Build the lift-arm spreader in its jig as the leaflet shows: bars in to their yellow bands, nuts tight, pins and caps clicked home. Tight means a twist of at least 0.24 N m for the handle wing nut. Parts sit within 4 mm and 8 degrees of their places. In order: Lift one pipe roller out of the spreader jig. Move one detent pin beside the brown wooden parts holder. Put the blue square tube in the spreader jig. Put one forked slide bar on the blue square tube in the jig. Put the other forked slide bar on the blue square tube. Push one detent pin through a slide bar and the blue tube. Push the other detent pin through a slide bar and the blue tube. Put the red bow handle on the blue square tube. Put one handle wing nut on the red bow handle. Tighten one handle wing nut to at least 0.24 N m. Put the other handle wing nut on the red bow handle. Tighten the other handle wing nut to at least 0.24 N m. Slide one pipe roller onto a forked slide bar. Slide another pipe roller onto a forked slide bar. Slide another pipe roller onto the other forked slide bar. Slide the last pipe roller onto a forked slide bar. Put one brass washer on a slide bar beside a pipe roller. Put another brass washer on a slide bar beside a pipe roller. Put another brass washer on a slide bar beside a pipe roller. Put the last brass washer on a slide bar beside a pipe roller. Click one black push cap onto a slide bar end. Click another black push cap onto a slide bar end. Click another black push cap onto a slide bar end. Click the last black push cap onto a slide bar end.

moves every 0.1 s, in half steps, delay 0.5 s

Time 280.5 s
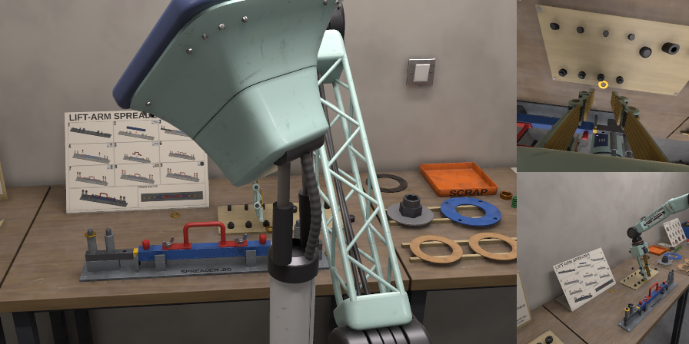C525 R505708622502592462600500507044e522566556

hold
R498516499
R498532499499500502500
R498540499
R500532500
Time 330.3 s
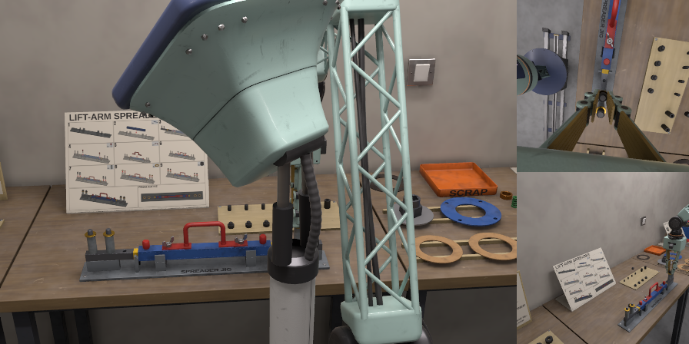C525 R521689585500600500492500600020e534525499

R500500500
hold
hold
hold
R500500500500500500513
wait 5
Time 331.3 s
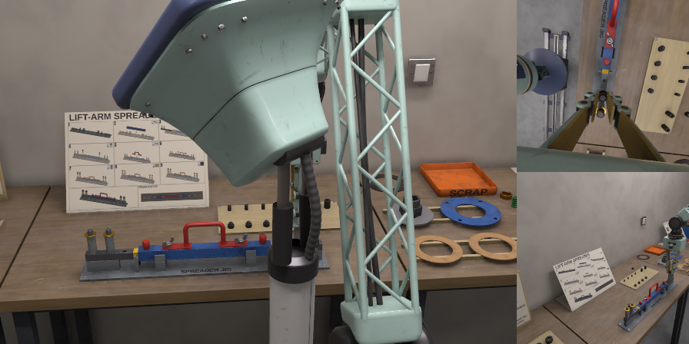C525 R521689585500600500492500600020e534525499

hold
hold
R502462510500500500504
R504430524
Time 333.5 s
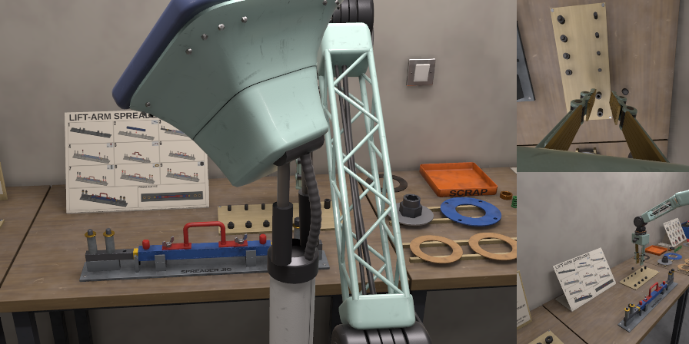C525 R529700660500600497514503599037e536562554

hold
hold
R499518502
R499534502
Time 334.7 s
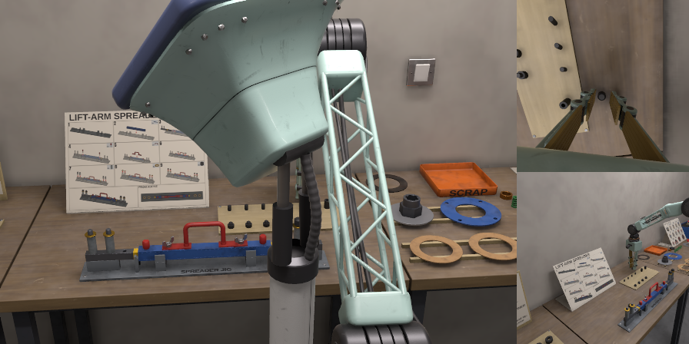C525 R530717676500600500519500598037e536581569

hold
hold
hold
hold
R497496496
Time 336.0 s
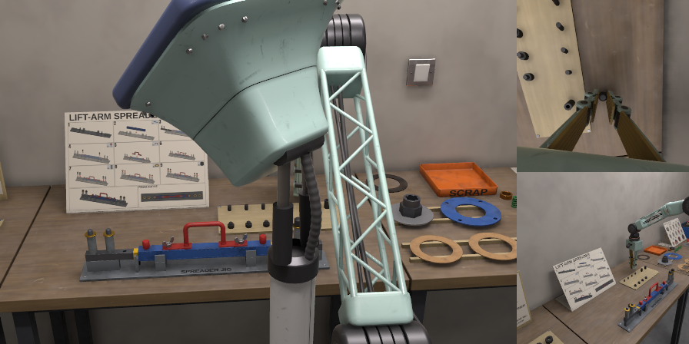C525 R527712673500600501516499599020e535577566

R404478422496484503500
R404476422496484503500
R404478422497482501500
R406478423496482500500
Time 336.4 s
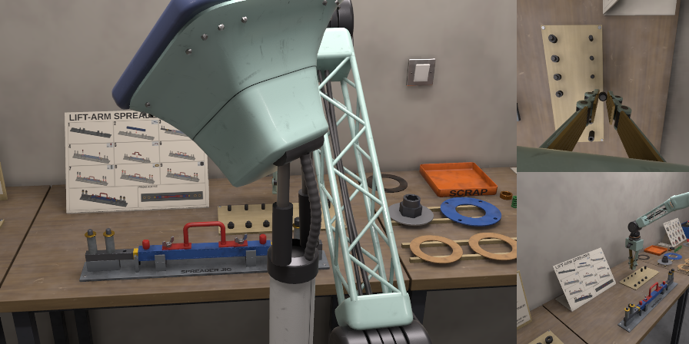C525 R508705659501600503505497600020e525564554

R406478423495484502500
R404476422495484502500
R404478422496482503500
R404478422497482501500
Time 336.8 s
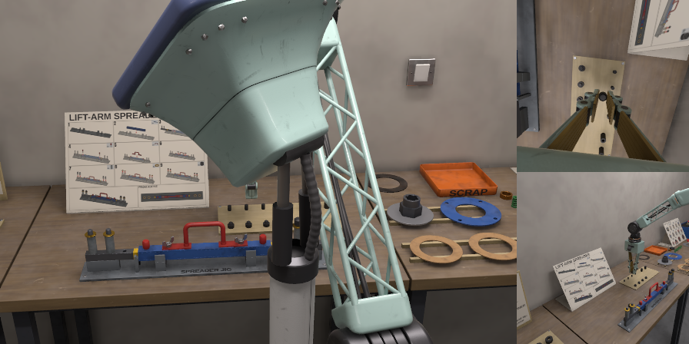C525 R488700643500600502493498600020e515555543

R404478422496482503500
R404476422496482503500
R406478423496484503500
R404478422497484501500
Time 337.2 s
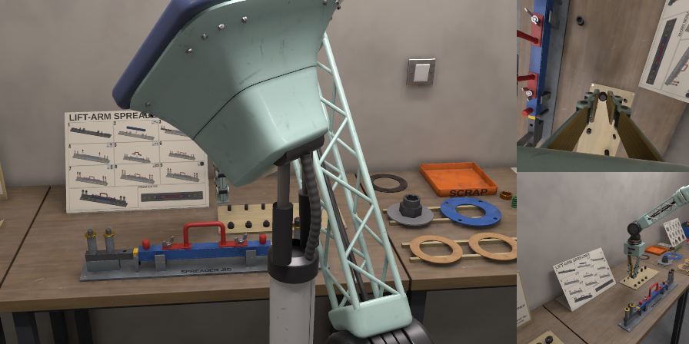C525 R468695627500600502481498598020e506549532

R404478424497482501500
R404480424496482503500
R405478425495484502500
R406478423496484503500
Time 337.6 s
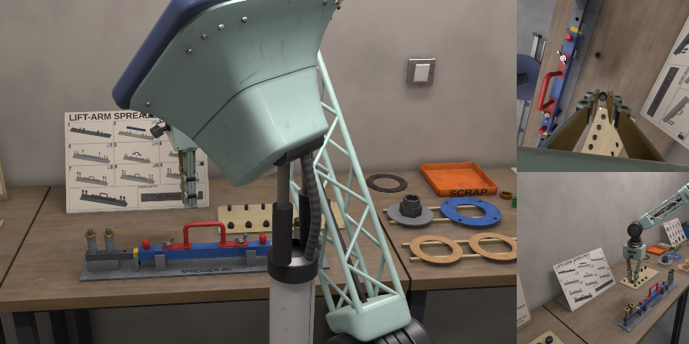C525 R448690611500600502468498595020e497544521

R407482426497484501500
R413486431497484501500
R429500445496486503500
R449510459496490503500
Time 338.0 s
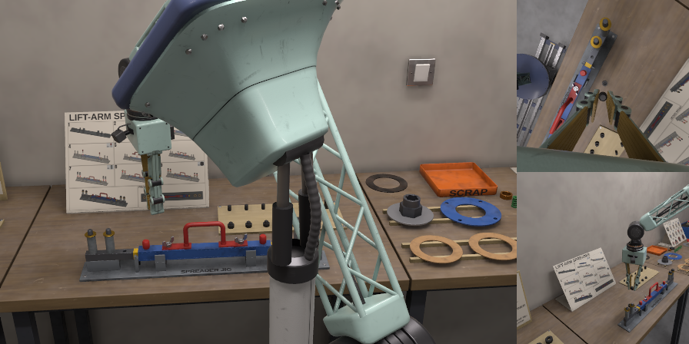C525 R428686595500600502457498590020e489541511

R472510480
hold
R500500500
hold
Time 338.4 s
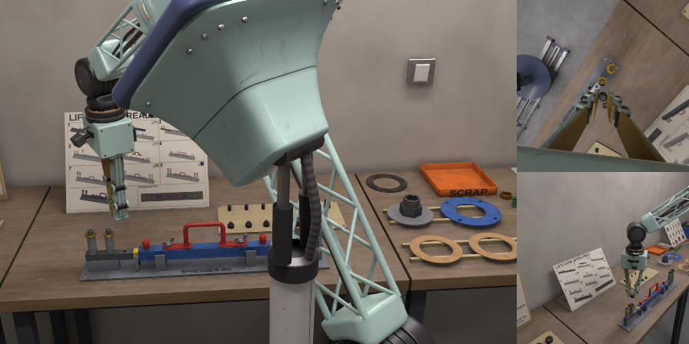C525 R409682579501600502446499584020e480541503

hold
hold
hold
hold
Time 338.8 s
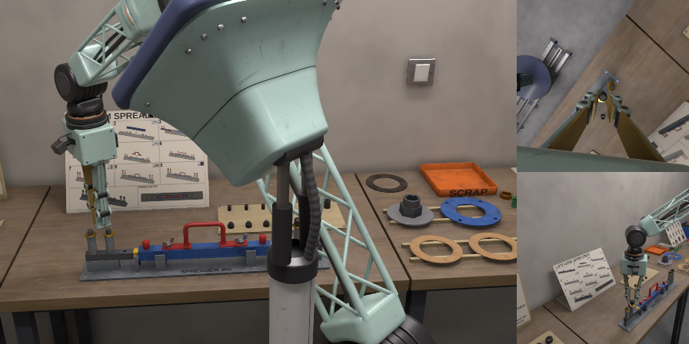C525 R402683574500600501443500582020e476542501

R510510507
R519520511
R517524511499500502500
R510520507
R505518504
R500518500
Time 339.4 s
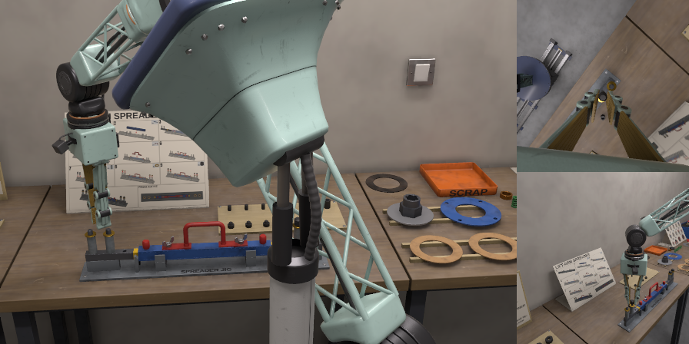C525 R402683574500600500443500582020e477542502

R500516500
R500514500
R500514500
hold
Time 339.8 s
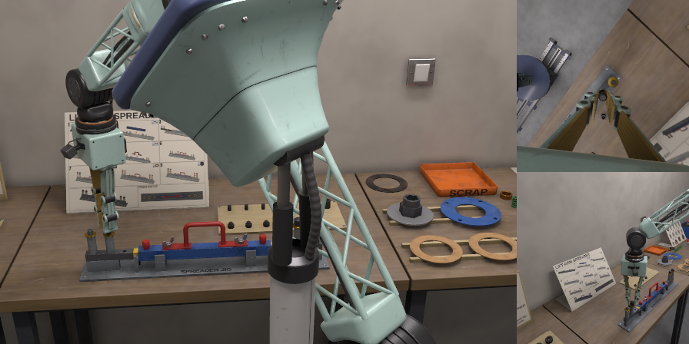C525 R405688576499600500443500582020e478542504

R500514500
hold
R500512500
R500504500
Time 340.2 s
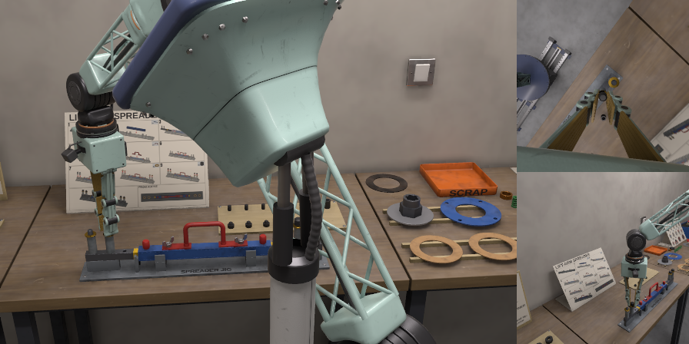C525 R405689576499600500443499582020e477543504

R500496500
R500494500
hold
hold
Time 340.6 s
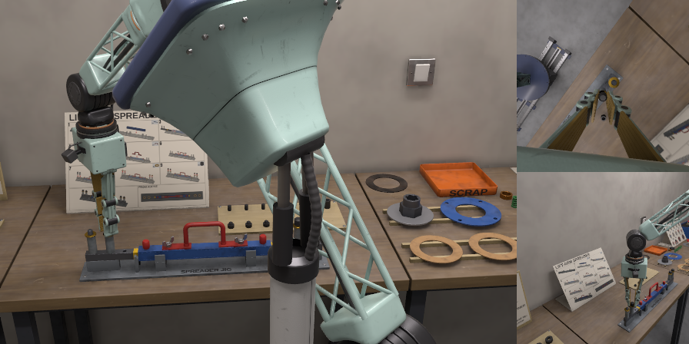C525 R405690576499600500443499582020e477543504

R500500500
hold
hold
hold
R500500500500500500513
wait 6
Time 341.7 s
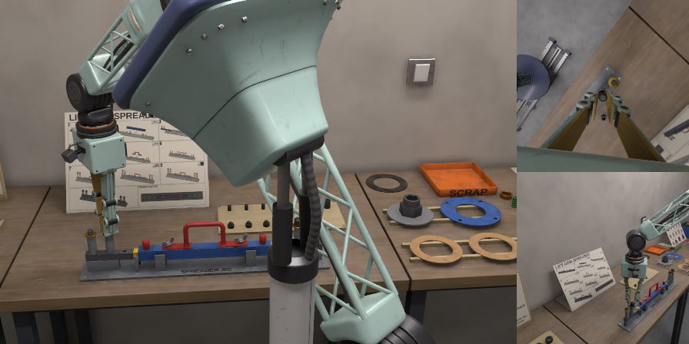C525 R405690576499600500443500582020e477543504

hold
R500468500500500500504
R503440504499502502500
R519436516495512506500
R537468534489522514500
R552518548485530522500
R560558551487534527500
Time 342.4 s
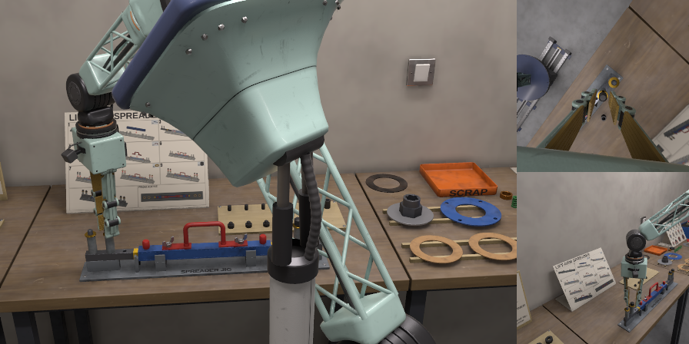C525 R405689576499600500443500582033e477543504

R560584556488536530500
R561582552490538531500
R559580553492536530500
R554578549496532527500
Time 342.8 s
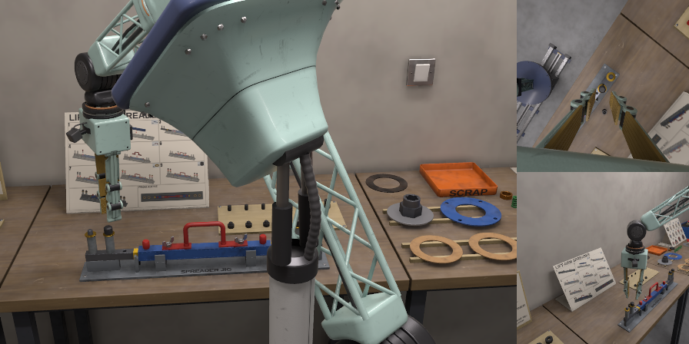C525 R409679579494600497450499586037e484540504

R542568536499524520500
R527554522501516512500
R512532508
hold
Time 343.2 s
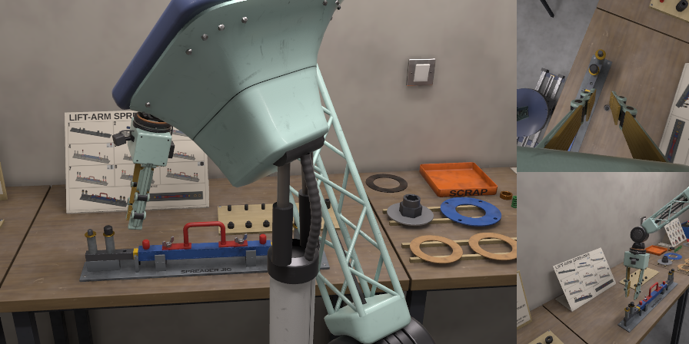C525 R421693590473596492473500596037e494542516

hold
hold
R497518501
R497534501
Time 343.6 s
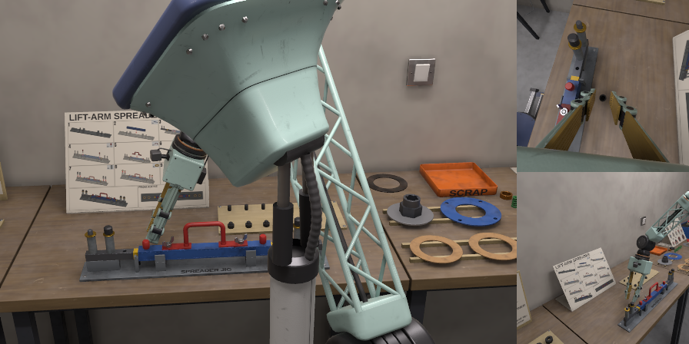C525 R429707597458591496490500600037e501546527

R497542501
R501532498
R500518500500502500500
hold
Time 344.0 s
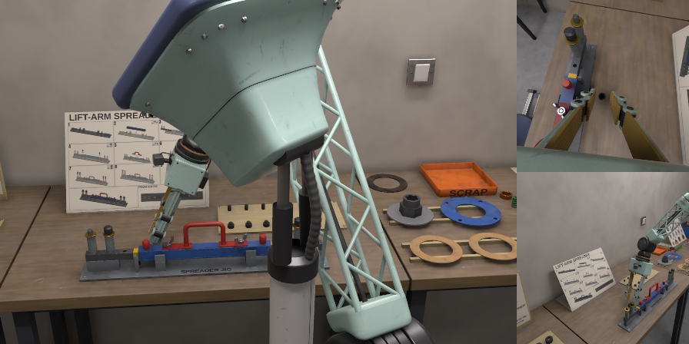C525 R430709597458591497491500600037e501547527

R500502500
hold
R498502499500500500490
R498502499500500500490
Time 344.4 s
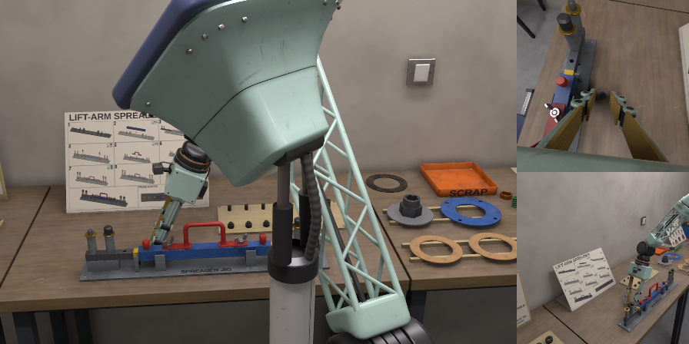C525 R429716598458591496491500600037e499550531

R500502500500500500490
R500502500500500500472
hold
hold
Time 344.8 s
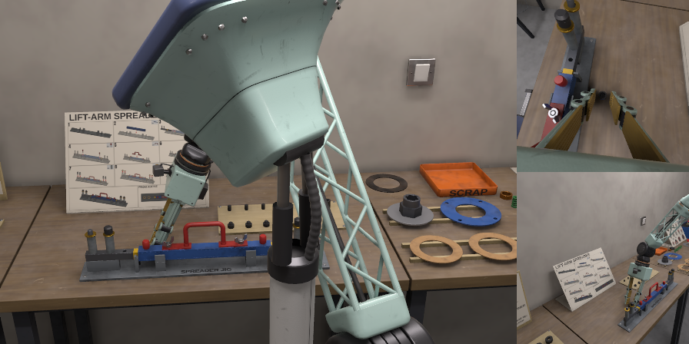C525 R430717598458591497492500600037e499550531

hold
hold
R500498500501500498500
R496484500501500489500
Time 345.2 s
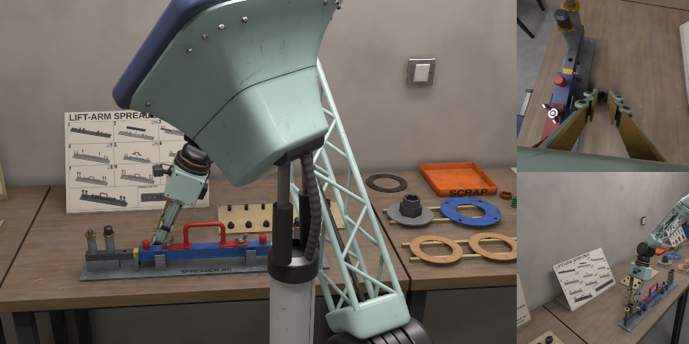C525 R429717598458591497492500600020e498550531

R493468501502500479500
R488468503502500468500
R486478506505500462500
R483490507505500458500
R484492506505500453500
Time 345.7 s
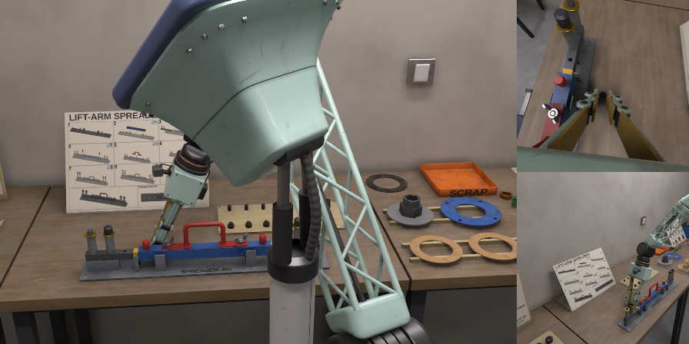C525 R429716598459591497492500600020e498550531

R482496509506500447500
R480498510508500437500
R476500513510500429500
R474502512510500429500
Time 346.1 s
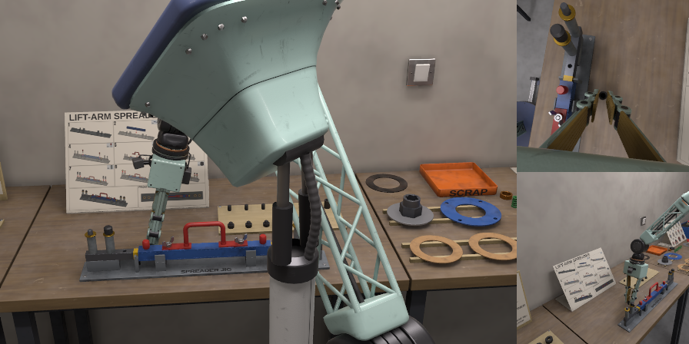C525 R427711598479598498492501600020e492549525

R477502511510498434500
R480502508510498438500
R481504506508498442500
R483510507507500444500
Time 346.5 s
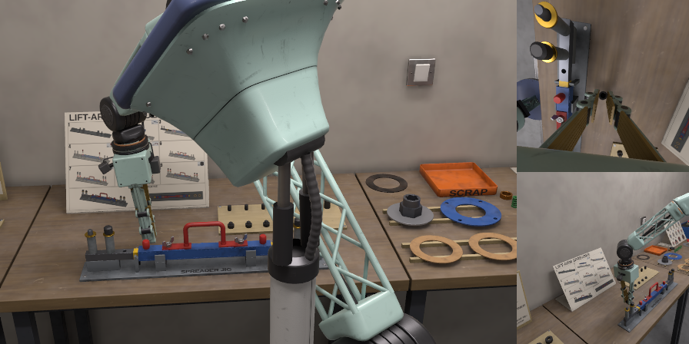C525 R424710600516599500492501600020e475557525

R483514507506500447500
R483516507508498448500
R487528505507498454500
R488544503505498462500
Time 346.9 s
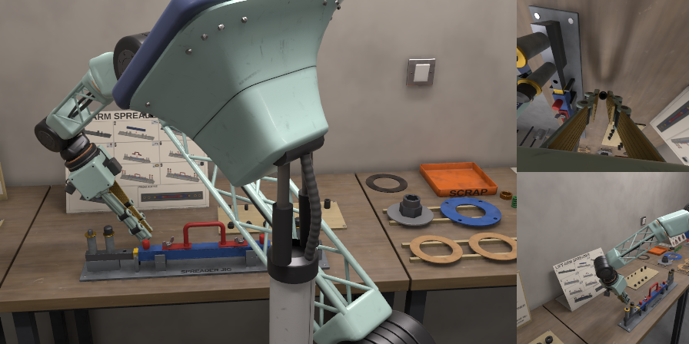C525 R419709602555583504492500600020e450578528

R493540501503498475500
R497522501503498486500
hold
hold
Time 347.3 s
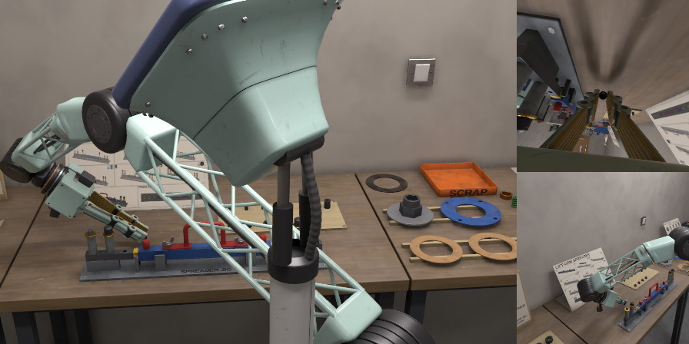C525 R416712604579560506492500600020e432605531

R500500500500500500500
hold
hold
hold
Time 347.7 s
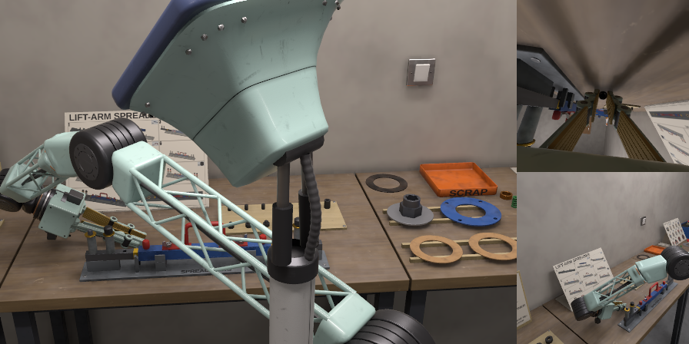C525 R414717604588547507492500600020e423624532

R500500500500500500513
hold
hold
hold
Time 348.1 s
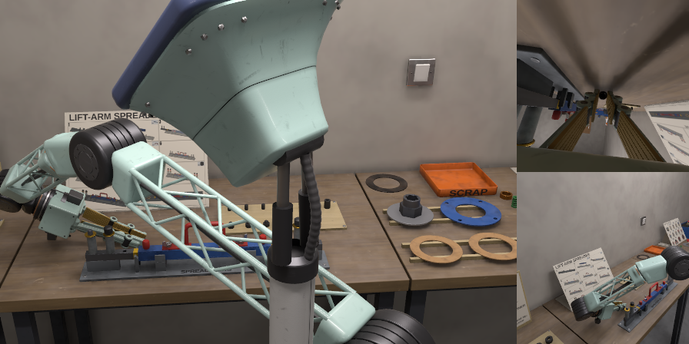C525 R414717604588547507492500600020e423624532

hold
hold
R502474501500500504504
R503448499499500511500
R506444501498500526500
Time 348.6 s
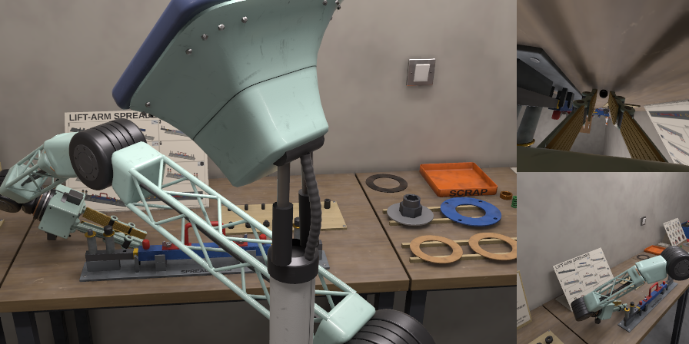C525 R414717604588547508492500600033e423625532

R507464504496500540500
R511474501494502548500
R511482501494502553500
R508488502494502557500
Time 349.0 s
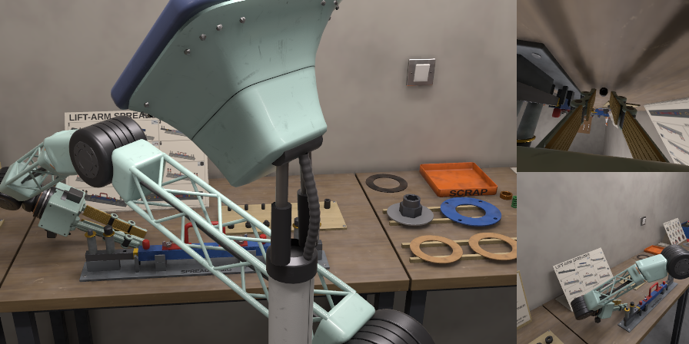C525 R415714604588548508492500600037e423623532

R510492503493502561500
R512494503493500565500
R513496502493500570500
R513496502492502572500
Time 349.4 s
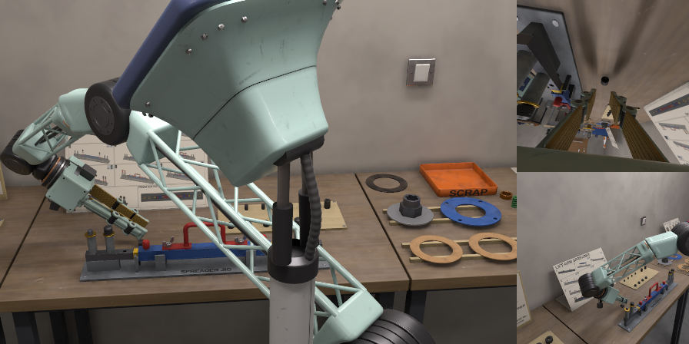C525 R416707604572569507491499600037e434600530

R512498503493502570500
R512500503493500565500
R510504503493500559500
R509512504493502550500
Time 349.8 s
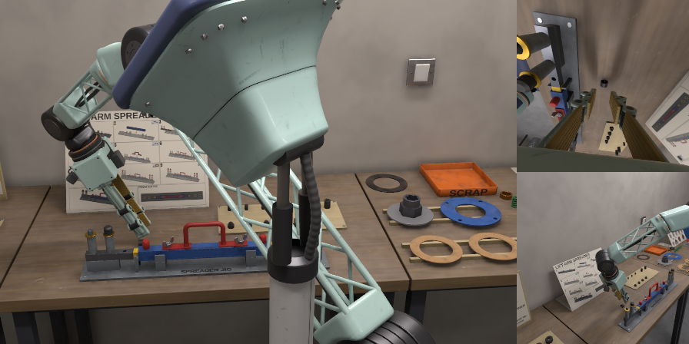C525 R419706604540592504491499600037e454574527

R509516504495502538500
R505510503497500521500
R502504501
hold
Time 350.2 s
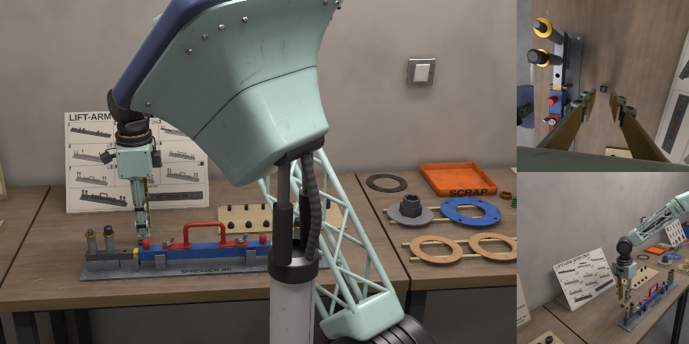C525 R421707604496600501491499600037e478556525

R502502501499500502500
R500500500
hold
R498508499499500497500
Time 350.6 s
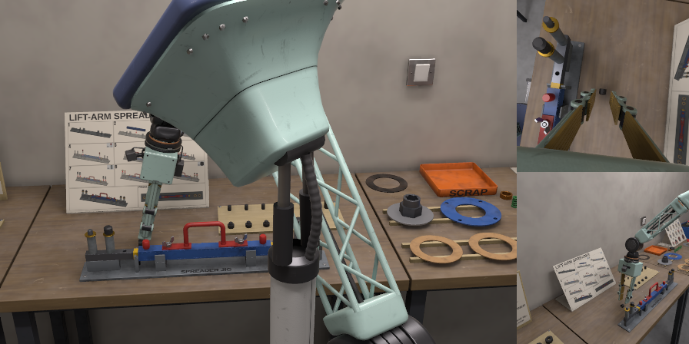C525 R422709605475597499492499600037e490552528

R496524498501500489500
R494540499501500485500
R496542498502500487500
R500532500501500494500
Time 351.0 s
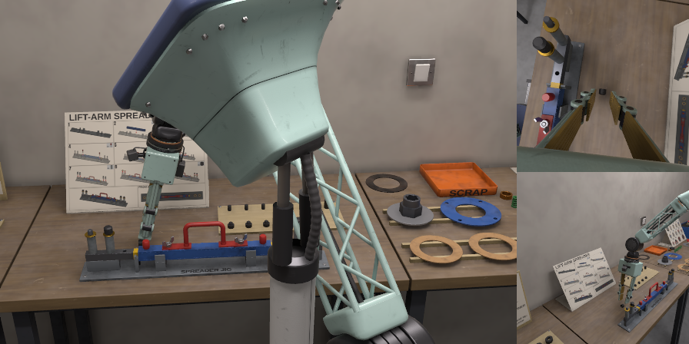C525 R422709605474597498492500600037e490552528

R500516500
R500504500
hold
hold
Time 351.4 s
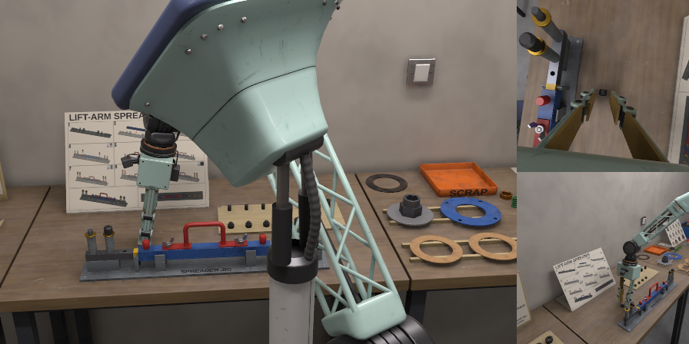C525 R421714605481598498492501600037e486555530

R500504500500500500490
R500504500500500500490
R500504500500500500490
R500504500500500500467
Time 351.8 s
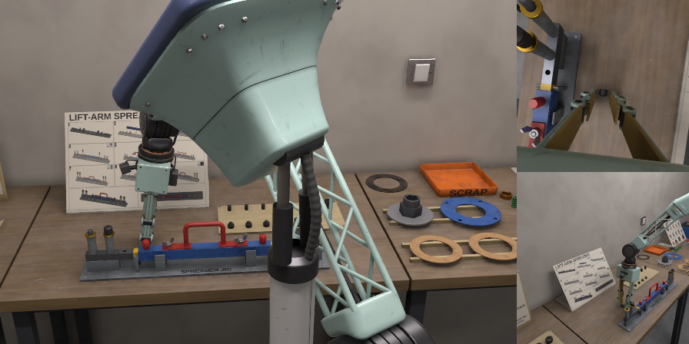C525 R422717605483598498492500600036e484557531

hold
hold
hold
hold
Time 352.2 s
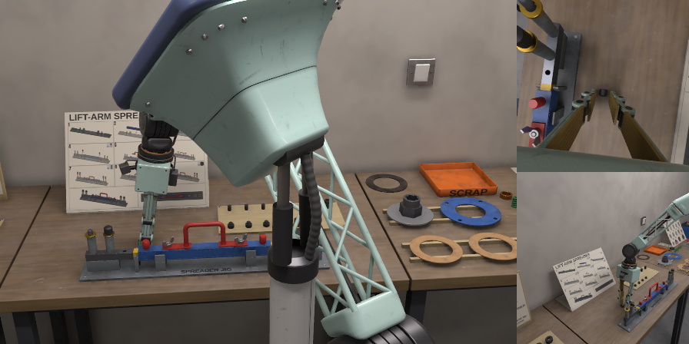C525 R421717605483599499492500600028e484556531

R497490496499498497500
R493462492501496489500
R482432482502492477500
R473420469507486459500
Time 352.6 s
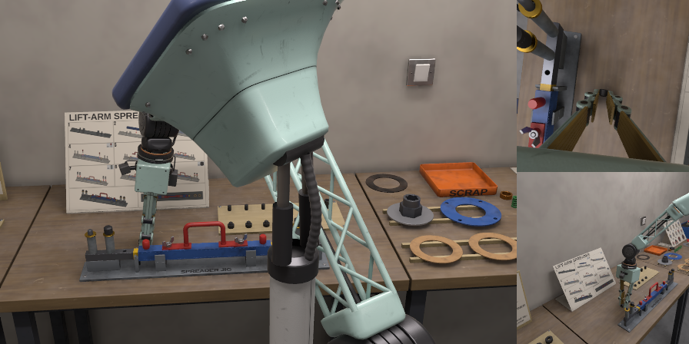C525 R421717605483599499492500600020e484557531

R464424460509482444500
R461424457512480435500
R459426456515480434500
R457430457517480433500
R456428454523478431500
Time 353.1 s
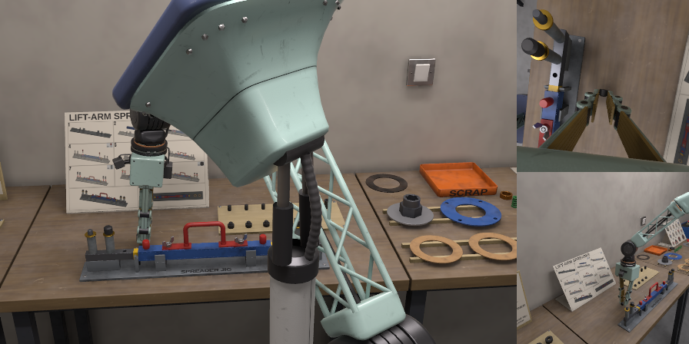C525 R420710603489599499489500599019e482554527

R455426451526478428500
R452420448530476425500
R449420449534476425500
R448420446538476427500
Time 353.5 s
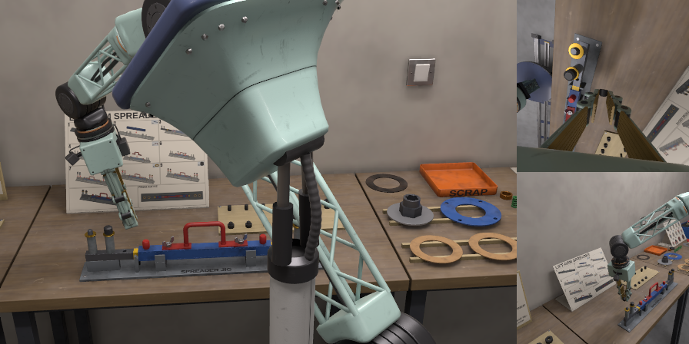C525 R412694594527596507476500597019e464558516

R449444449540478431500
R455484451540480437500
R466530465530484452500
R483566480516492472500
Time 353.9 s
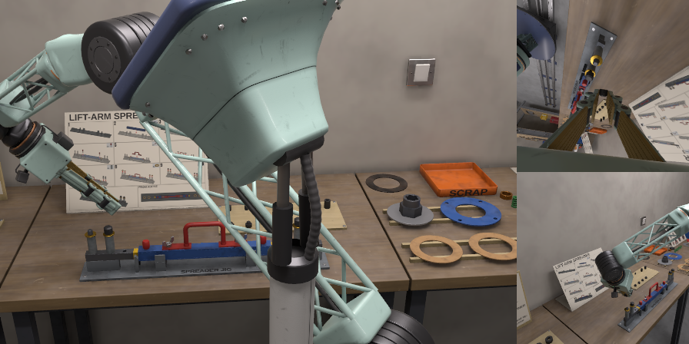C525 R403678585563572527460500592019e440569503

R495578496505498489500
R500576500
R500552500
R500524500
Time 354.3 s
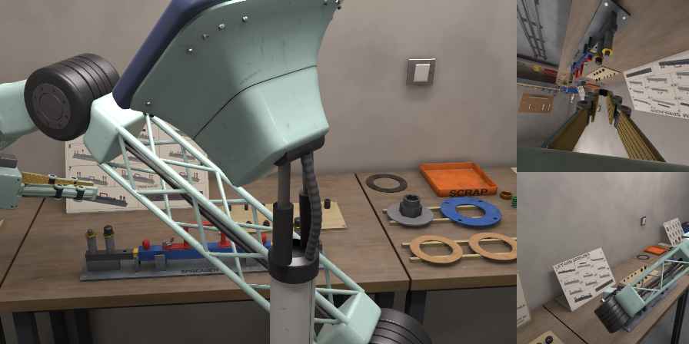C525 R393667575580530552446499584019e420584490

R501506498498500504500
hold
R500500500
hold
